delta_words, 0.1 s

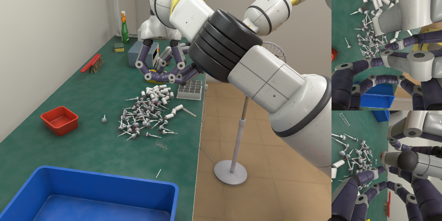R -16 467 988, -91 33 -25, -34 -94 3, 13, tips 30 -20 234, 29 19 234, -29 9 233, -29 -9 233. L -19 461 893, -2 97 -26, 100 1 -5, 12, tips 30 18 211, 29 -19 211, -29 -9 210, -29 10 209. Camera 663, 0 56 83, 100 0 0

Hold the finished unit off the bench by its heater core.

R up 2 away 7 tipaway 0 close 13t500524489i505465483m500466482r500534482 L left 1 up 1 near 4 tipaway 0 close 12t500482488i500525485m500523485r500477486
